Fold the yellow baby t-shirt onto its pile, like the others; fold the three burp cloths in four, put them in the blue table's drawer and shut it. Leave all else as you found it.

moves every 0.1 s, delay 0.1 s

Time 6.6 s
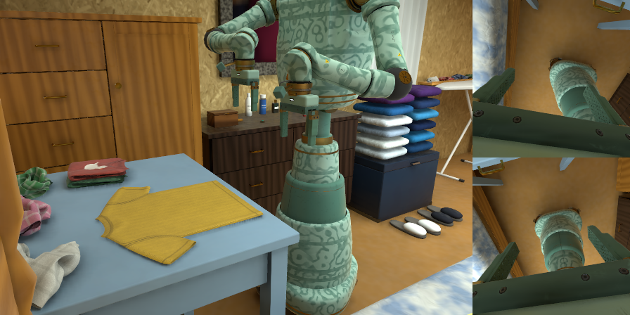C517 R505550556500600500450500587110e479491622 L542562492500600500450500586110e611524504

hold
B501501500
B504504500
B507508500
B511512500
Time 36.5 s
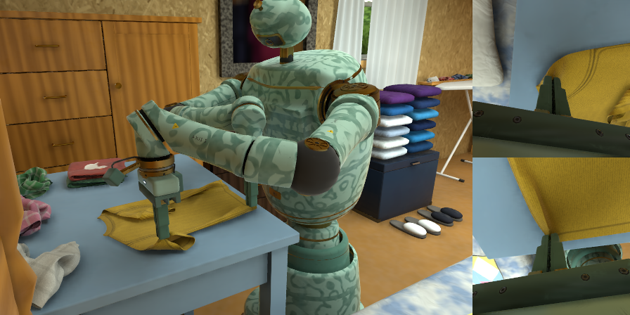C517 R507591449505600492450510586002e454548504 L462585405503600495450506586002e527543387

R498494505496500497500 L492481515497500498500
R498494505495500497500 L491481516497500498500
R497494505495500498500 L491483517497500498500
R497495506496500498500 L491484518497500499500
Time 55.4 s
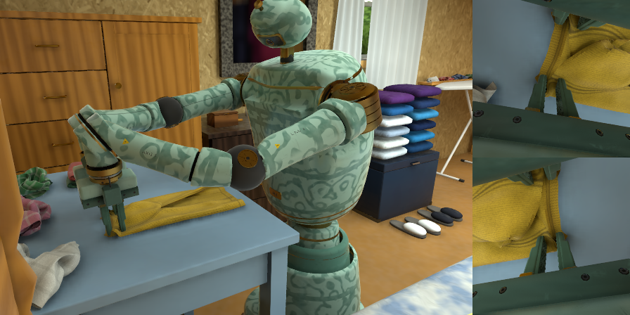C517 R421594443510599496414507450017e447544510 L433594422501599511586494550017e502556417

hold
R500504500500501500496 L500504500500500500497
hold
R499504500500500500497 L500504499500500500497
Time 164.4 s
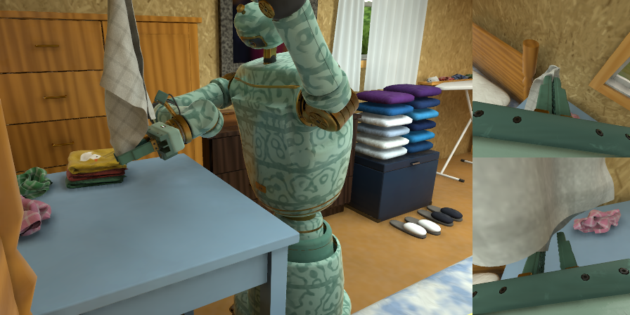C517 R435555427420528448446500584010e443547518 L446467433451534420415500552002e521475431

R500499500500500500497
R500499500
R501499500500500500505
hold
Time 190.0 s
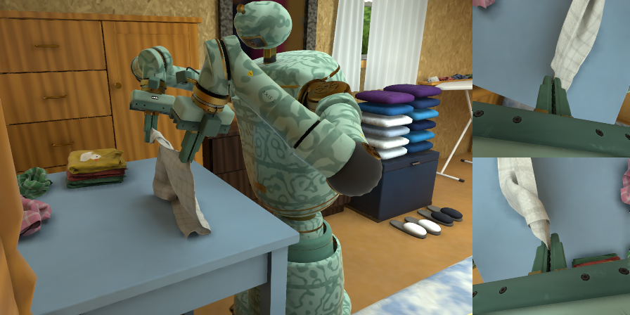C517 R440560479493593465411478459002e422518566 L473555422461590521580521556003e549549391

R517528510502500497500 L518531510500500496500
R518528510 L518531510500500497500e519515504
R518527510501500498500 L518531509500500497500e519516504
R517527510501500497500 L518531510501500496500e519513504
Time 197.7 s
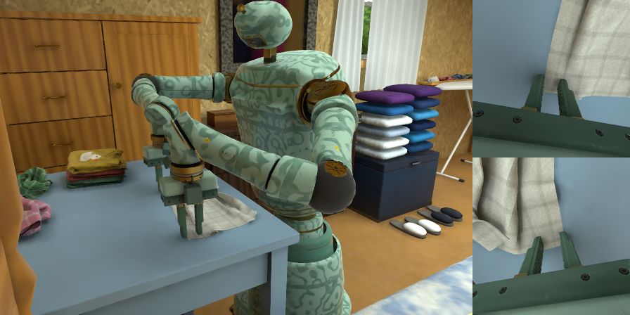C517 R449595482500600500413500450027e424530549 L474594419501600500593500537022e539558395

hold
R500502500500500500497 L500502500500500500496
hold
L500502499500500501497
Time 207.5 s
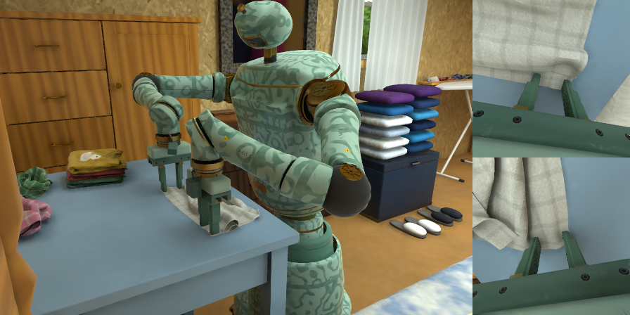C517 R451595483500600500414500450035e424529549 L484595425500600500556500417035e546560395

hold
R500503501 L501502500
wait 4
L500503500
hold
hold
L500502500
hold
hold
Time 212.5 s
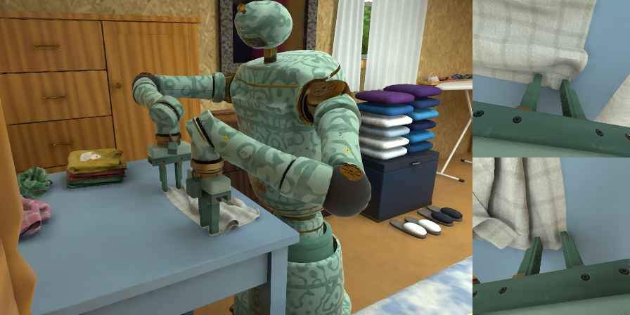C517 R451595484500600500414499450030e423529549 L484595425499600500556500417030e546560394

hold
L501503500500500500497
hold
hold
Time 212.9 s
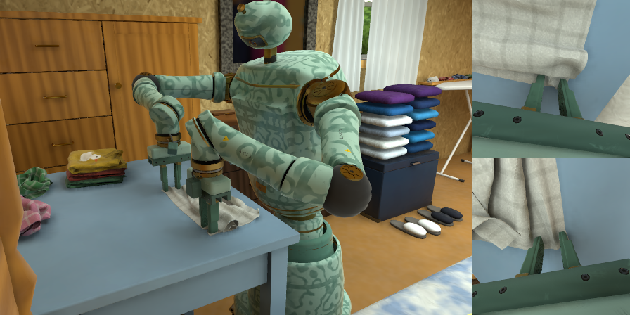C517 R451595483500600499414499450026e423529549 L483595425499600500556501417023e546560395

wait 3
L501502500500500499503
hold
L500503500
L500503500501500500497
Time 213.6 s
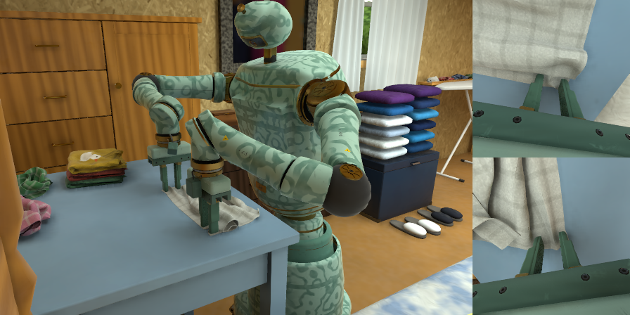C517 R451595483500600499414499450026e423529549 L484595425500600500555500417026e546560394

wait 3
L501502500
hold
L500502500500499500503
hold
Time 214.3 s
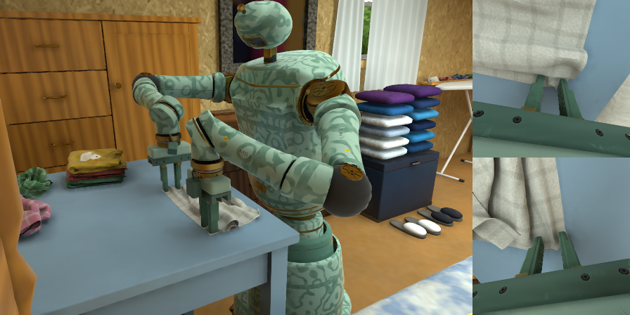C517 R451595483500600499414499450026e423529549 L484595425499600500555501417023e546560394

L500503500
L501503499500500499497
hold
L500502500
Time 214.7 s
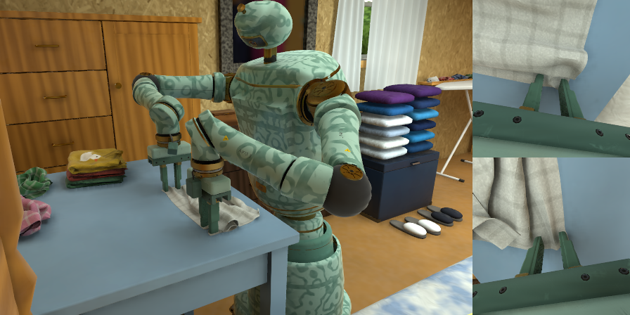C517 R451595483499600499414499450026e423529549 L484595425500600500556500417023e546559394

L500502500500500500500
hold
L501503500
L500503500500500500503
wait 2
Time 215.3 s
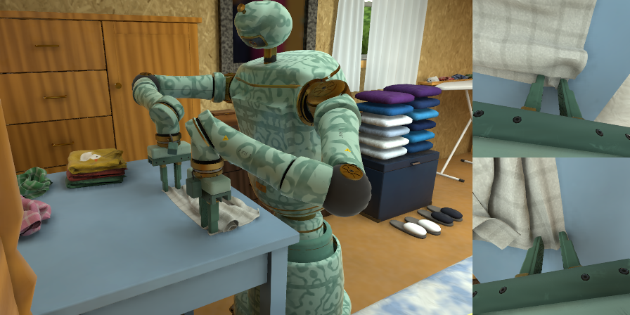C517 R451595483499600499414499450026e423529549 L483595425499600500556500417026e546559394

L501502500500500500497
hold
L500503500
hold
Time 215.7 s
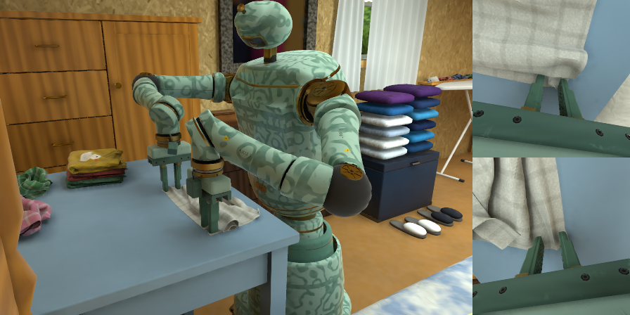C517 R451595483499600499414499450026e423529549 L484595425499600500556500417023e546560394

hold
hold
hold
hold
L500502500
hold
hold
hold
L500503500
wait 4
L500502500
hold
L500503500501500500503
hold
R500503501500500500495 L501502499500500499494
hold
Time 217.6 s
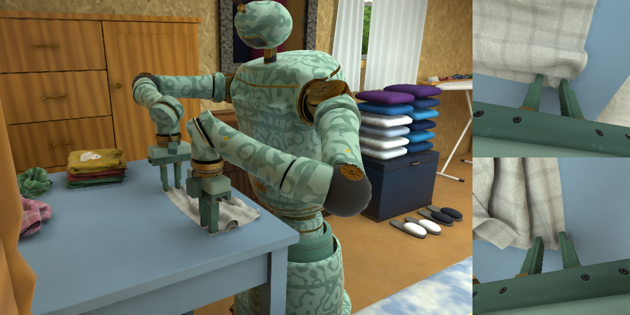C517 R451595483499600499414499450026e423529549 L483595425499600500556501417025e546559394

hold
R500503501501500500497 L500503500
hold
hold
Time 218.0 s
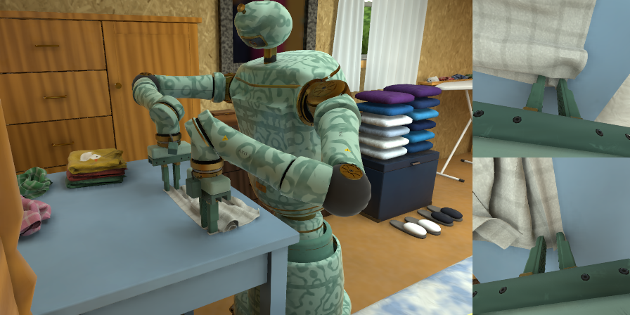C517 R451595484499600499414499450018e423529549 L483595425500600500556500417020e546559394

R500502501500500500497 L501502500500500500495
R500503500
L500503499
R500503501
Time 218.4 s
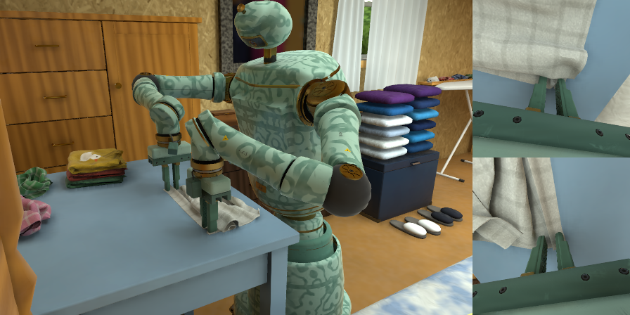C517 R451595483499600499414499450015e424529549 L484595425499600500556500417016e546559394

R500503501500500500495 L501502499500500500495
hold
L501503499500500500497
hold
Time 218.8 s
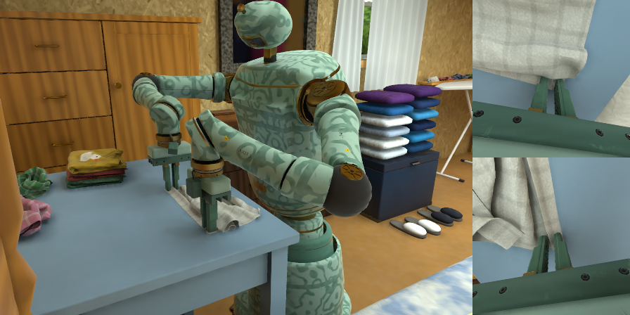C517 R451595483499600499414499450011e423529549 L483595425499600500555501417012e546560394

R500503501501500500497 L501503499500499499497
R500503501501500500504
L501503499499500499504
hold
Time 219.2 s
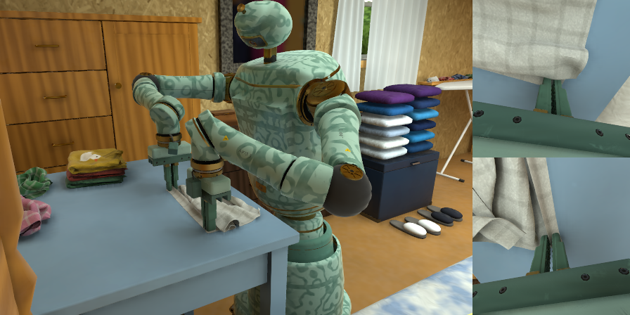C517 R451595483499600499414499449006e424529549 L483595425499600501556501417004e546559394

R500503501500501500490 L501502499500500500495
L501502499500500500500
R500503501501500500500
L501503498
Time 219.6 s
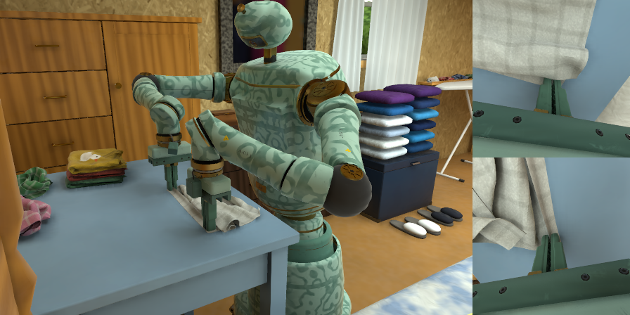C517 R451595483499600499413499450003e424529549 L483595425499600501556501417003e546560394

hold
hold
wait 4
R500497501499500500500 L499494499498500500500
R500490500497500501500 L497485499497500502500
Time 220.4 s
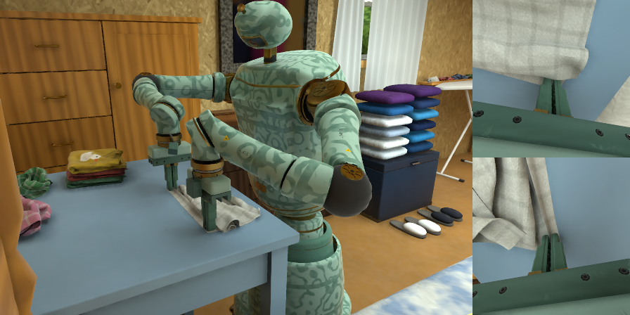C517 R452595483499600499414499450003e423529549 L483594425499600500556501417003e546559394

R499479499496500503500 L495471500497499504500
R500471499494500504500 L496461500496499505500
R500466498493500504500 L497457500496500505500
R499465499493500504500 L498458501496500506500
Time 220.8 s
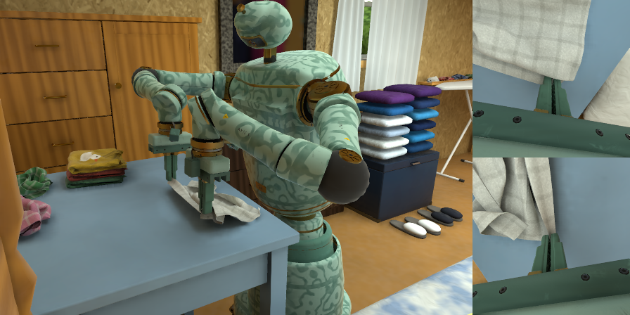C517 R451584483495599490414490450003e423522552 L481580425492600495556500417003e543549392

R498463499493500504500 L499458502496500506500
R499462500493499505500 L501458502496500506500
R499462501493499505500 L502457502496500507500e503465497
R499461501494499505500 L503458502497500507500e507462498
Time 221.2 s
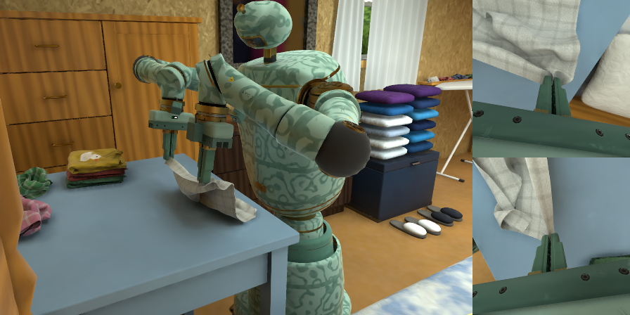C517 R451568482488597480415480451003e424513557 L481562426483598489556500417003e543536390

R500461501494500505500 L504458503497500506500
R502461501494500506500 L504458503496500506500
R504461503494499506500 L506458504496500507500e508467503
R506460504495499506500 L508459505496500507500e511466504
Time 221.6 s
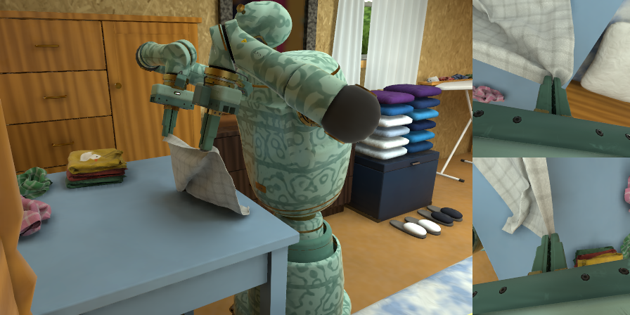C517 R451552483481594472418469452003e427503561 L483545427474595483556501417003e545521391

R509459506495499507500e506485506 L510459506496500507500e514466505
R511460507495500507500e512475509 L511460507496500507500e513469506
R512463507495500506500 L512461507497500506500e515470508
R514462508496500506500 L514462508497500506500e516471509
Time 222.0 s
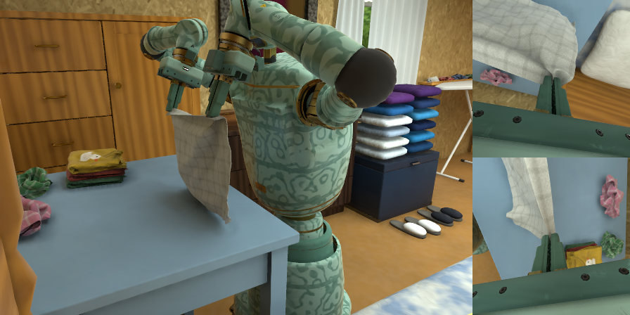C517 R455535485473589465421458455003e432492565 L487528430464591478556502417003e551508394

R516466509497500505500 L515466509497500505500e519472510
R515470508498500504500 L515470509497500504500
R513478507499500503500 L513476508498500503500
R510484505499500503500 L510483506499500503500
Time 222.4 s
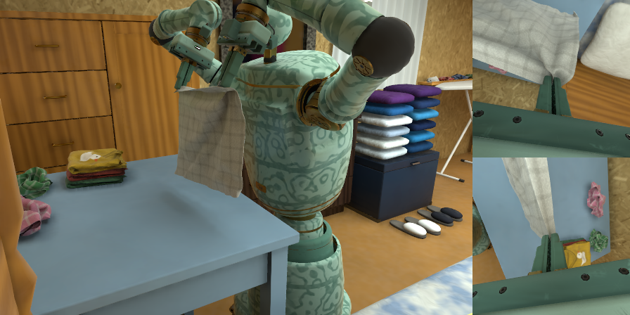C517 R461523489468587462424452456003e437485568 L493517433459588475555502417003e557499397

R505491503 L505492503
L502497501
hold
hold
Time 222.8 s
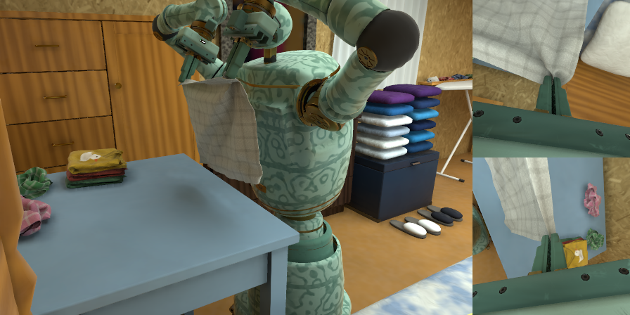C517 R463520490466586461425450456003e440481569 L495513434457587474555503417003e559497398

hold
hold
hold
hold
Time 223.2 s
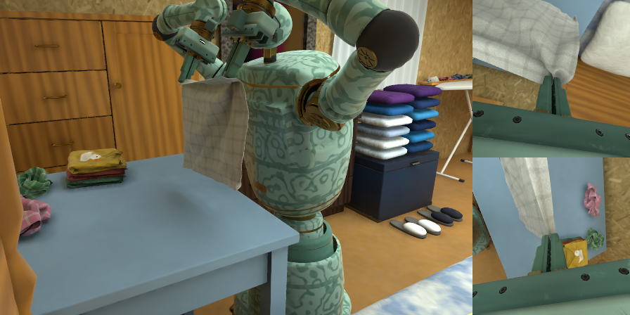C517 R463520490466586461425450456003e440481569 L495513434457587475555503417003e559497398

hold
hold
hold
hold
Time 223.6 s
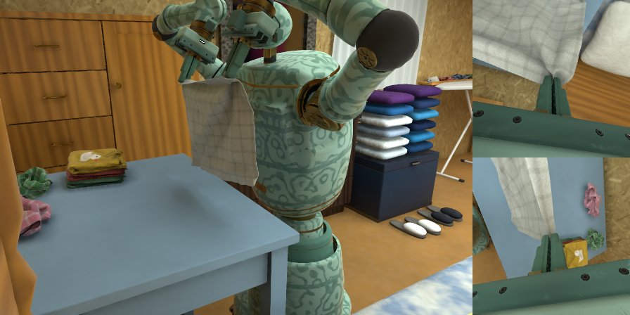C517 R463520490466586461425450456003e440481569 L495513434457587475555503417003e559497398

hold
hold
hold
hold
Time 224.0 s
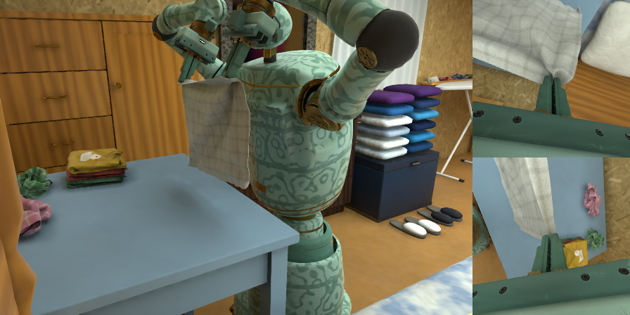C517 R463521490466586461425450456003e440481569 L495513434457587475555503417003e559497398

hold
hold
hold
hold
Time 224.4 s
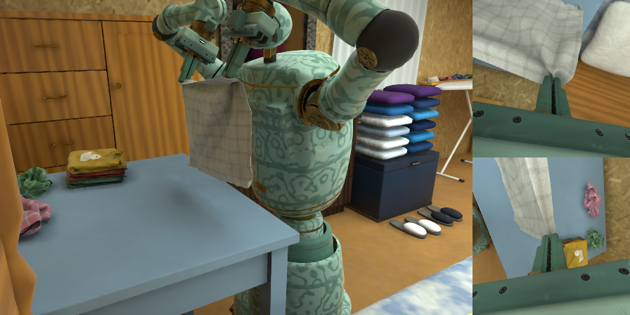C517 R463521490466586461425450456003e440481569 L495513434457587475555503417003e559497398

hold
hold
hold
hold
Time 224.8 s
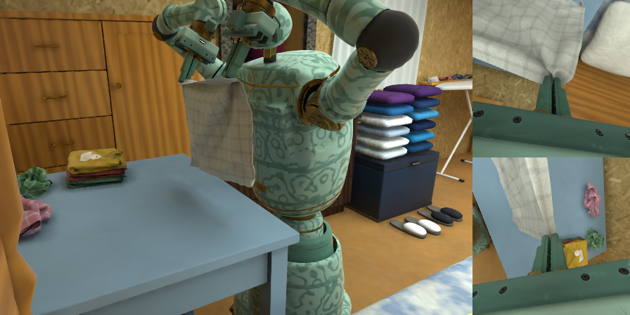C517 R463521490466586461425450456003e440481569 L495513434457587475555503417003e559497398

hold
hold
hold
hold
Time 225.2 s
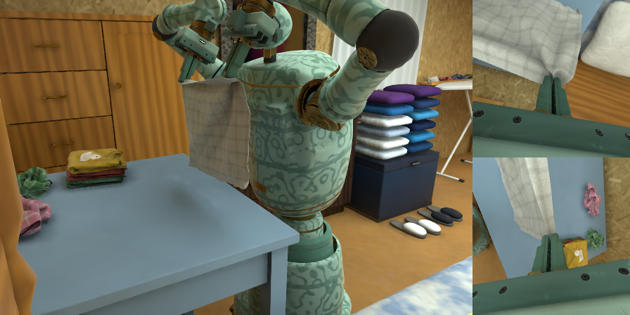C517 R463521490466586461425450456003e440481569 L495514434457587475555503417003e559497398

hold
hold
hold
hold
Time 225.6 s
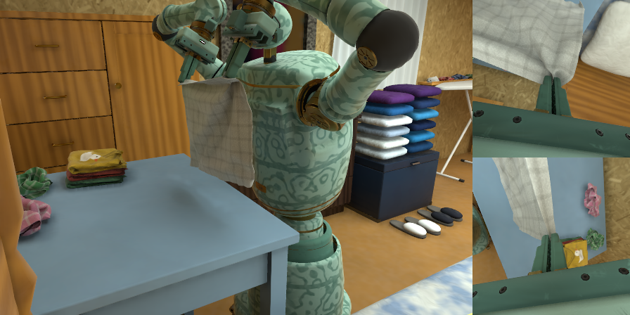C517 R463521490466586461425450456003e440481569 L495514434457587475555503417003e559497398

hold
R503506502 L503508502
R506513503500500499500 L506517503501500499500
R506520503501500498500 L506525502502500498500
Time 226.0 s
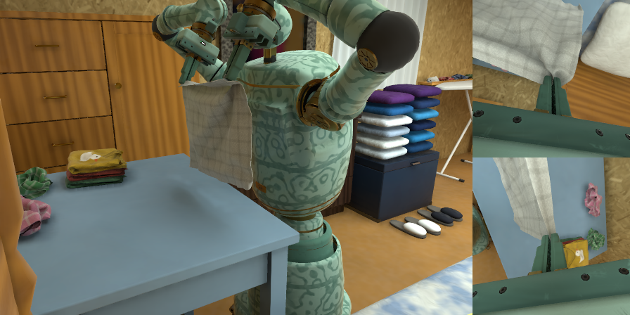C517 R464523490466586461425451456003e439482569 L496517435458587475555503417003e559499397

R503524501502501498500 L503530501502500497500
R493526496503501498500 L493530495502500497500
R484525491503501498500 L483527490502500497500
R479523488503500497500 L477525487502500497500
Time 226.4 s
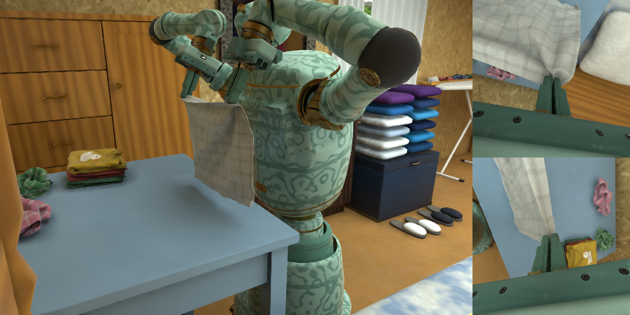C517 R462532489468588464423454456003e437485567 L494528434461589477556503417003e559503395

R478523487503500497500 L476524487502501497500
R479522488502500497500 L476523487502501497500
R479522488502501498500 L476523486501501497500
R478522487502501498500 L475523486501500498500
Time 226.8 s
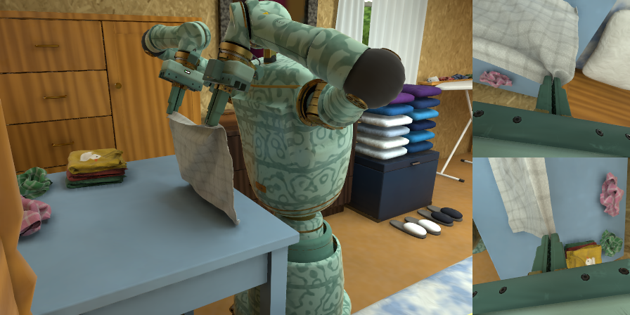C517 R452543483473591469421460454003e430496562 L483539427466592480555502416003e551513392

R479522487503500498500 L476522487501500498500
R479521487502500497500 L476522486501500497500
R479521488502500497500 L476522486502501497500
R479521488502500497500 L475522487502501497500
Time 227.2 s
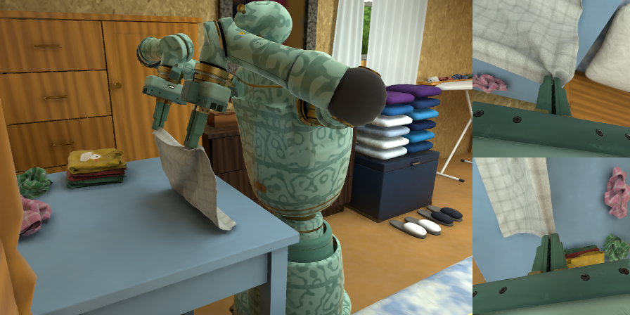C517 R443553478476593472419465453003e427505558 L473549421471594483555502416003e545520391

R479522488502501497500 L476522486501501498500
R479522488503501497500 L476522487501500497500
R480521488503500497500 L477522487502500497500
R480521488503500497500 L476523487502501497500
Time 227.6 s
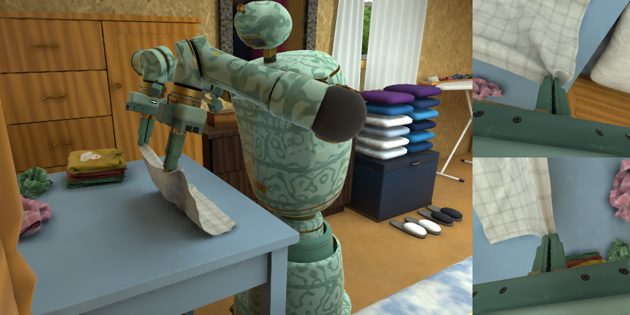C517 R434562472481595477417472452003e425513554 L463559415476596486554501416003e537526392

R479521488503500497500 L477523487502501497500
R480522488503500497500 L477523487502500496500
R480522488504501497500 L477524487502500496500
R480522488504501497500 L477524487502501496500
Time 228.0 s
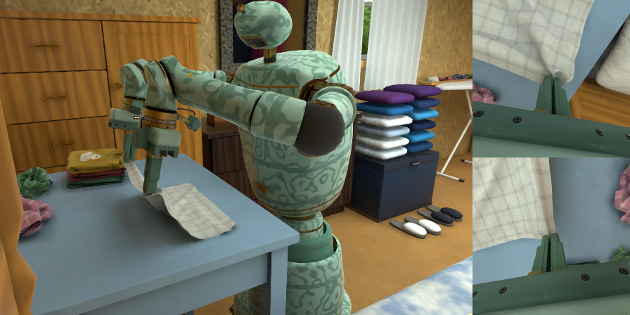C517 R425572467485597482416478451003e425521548 L453569410482598489554501416003e530533394

R480521488503500496500 L477523487502501496500
R481522488503500496500 L477523488502500496500
R481522489503500497500 L477524488502500497500
R482522489504501497500 L479525488502501497500
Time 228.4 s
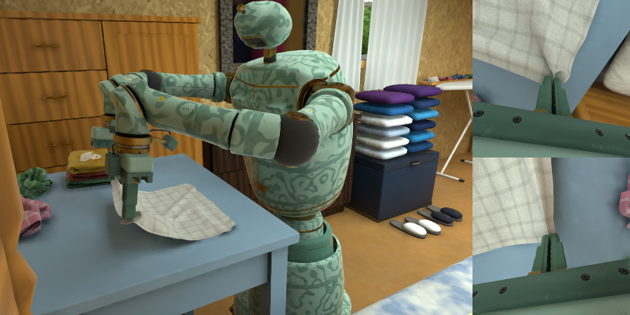C517 R416581462491599488415486450003e427528541 L444580405488599493553501415003e520538399

R483522489505501497500 L480525488502501496500
R484521490505500497500 L481523490501500496500
R486519491505500497500 L483520491501500497500
R490514493503500498500 L487515493501500498500
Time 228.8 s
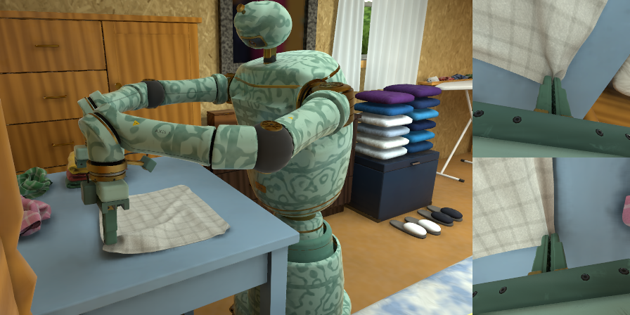C517 R409591458496600496414494450003e432534530 L436590400495600497553500415003e511543405

R493509495502500499500 L491511495501500499500
R497504498 L495505498
hold
R501499500
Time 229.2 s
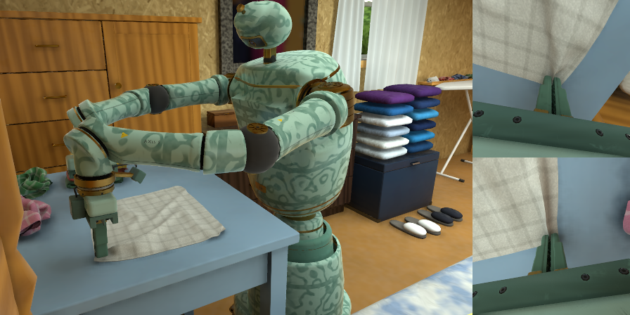C517 R407593457497600497414496450003e435536526 L433593398496600498553500415003e507544408

hold
hold
R500501500 L500501500
R500502500 L500503500
R501503500 L500504500
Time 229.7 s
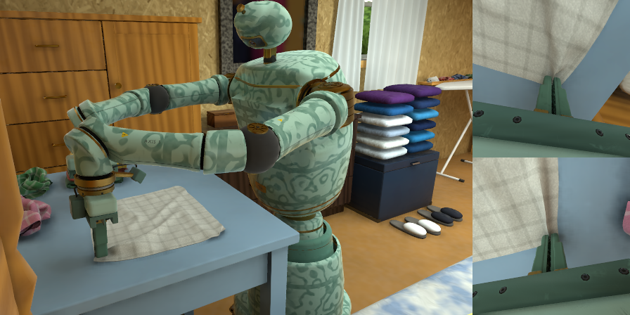C517 R407594457497600497414496450003e435536525 L433594398495600498553500415003e507544408

R501503500501500500510 L501503500500500500510
R499502500501500500506 L502501499500500500507
R498501499 L503501497500500500508
R497500498500500500507 L503501495
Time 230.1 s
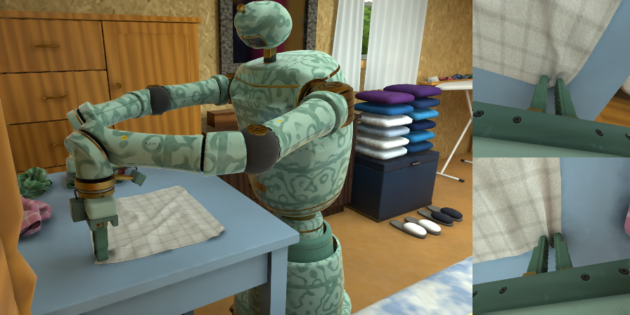C517 R407595457497600498414496450007e436537524 L434595398496600498553500415011e507544408

R496500498500500500514 L503501495500500500510
R496500498 L503501495
R497499498500500500507 L503500495500500500509
R497500498 L504500495
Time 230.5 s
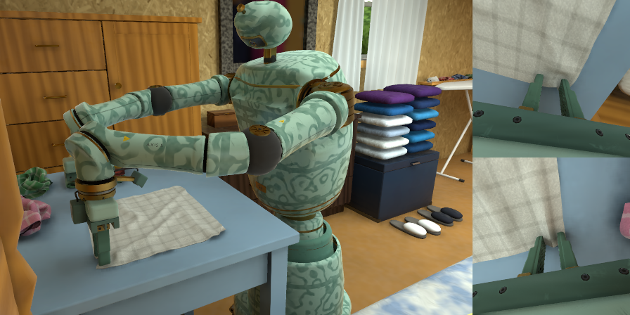C517 R405595456497600498414497450028e439537521 L435595396495600498553500415036e509545407

R497500498 L504501496
R498500499 L503501497
R499501500
hold
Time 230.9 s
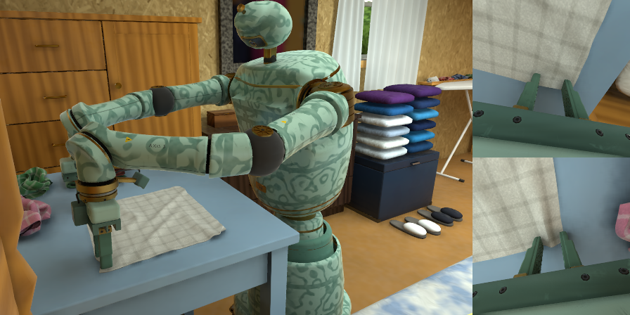C517 R404595455497600498414497450028e440537520 L436595395495600498553501415036e509545407

L500501500
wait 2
R500493500499501500503 L501493500500498500500
R501485500499501500505 L502485500500495500503
R503481502 L504480501500491500500
